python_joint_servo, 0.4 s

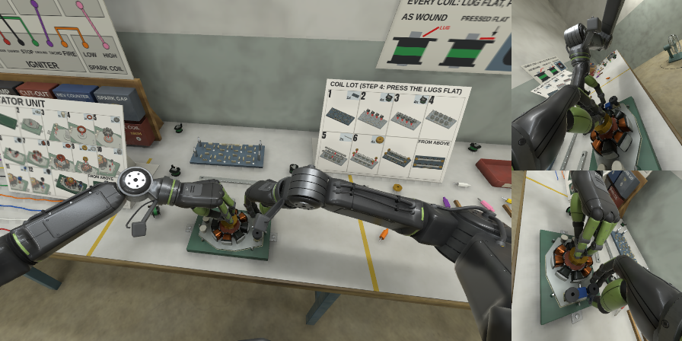R joints 53 38 -68 118 41 -69 36, 433 -49 862, 1 1 -100, 78 62 2, 18, tips 15 27 124, 23 61 126, 6 61 124, -10 43 56, -22 42 51. L joints 52 43 -67 98 121 -48 -68, 422 31 884, -2 -48 -88, 3 88 -48, 0, tips 16 -47 122, 24 -51 126, 6 -48 124, -10 -42 58, -22 -41 53. Torso joints 406. Base. Head -6 46. Camera 102 -8 1377, 69 -7 -72, -10 -100 0
right.servo_j([0.919, 0.661, -1.192, 2.068, 0.723, -1.203, 0.629])
right.gripper.move(0.018)
right.move_thumb(0.015, 0.027, 0.124)
right.move_index(0.023, 0.061, 0.126)
right.move_middle(0.006, 0.061, 0.124)
right.move_ring(-0.010, 0.043, 0.056)
right.move_little(-0.022, 0.042, 0.051)
left.servo_j([0.910, 0.758, -1.170, 1.702, 2.104, -0.836, -1.183])
left.gripper.move(0.000)
left.move_thumb(0.016, -0.047, 0.122)
left.move_index(0.024, -0.051, 0.126)
left.move_middle(0.006, -0.048, 0.124)
left.move_ring(-0.010, -0.042, 0.058)
left.move_little(-0.022, -0.041, 0.053)
torso.move(0.406)
base.move(0.000, 0.000, 0.000)
head.move(-0.099, 0.799)

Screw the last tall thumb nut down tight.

right.servo_j([0.897, 0.626, -1.182, 2.088, 0.629, -1.301, 0.776])
right.gripper.move(0.004)
right.move_thumb(0.018, 0.040, 0.121)
right.move_index(0.022, 0.055, 0.123)
right.move_middle(0.006, 0.056, 0.122)
right.move_little(-0.021, 0.041, 0.052)
left.servo_j([0.907, 0.757, -1.173, 1.699, 2.102, -0.836, -1.186])
left.move_thumb(0.016, -0.052, 0.121)
left.move_index(0.023, -0.046, 0.123)
left.move_middle(0.006, -0.045, 0.123)
left.move_ring(-0.010, -0.042, 0.057)
head.move(-0.099, 0.801)
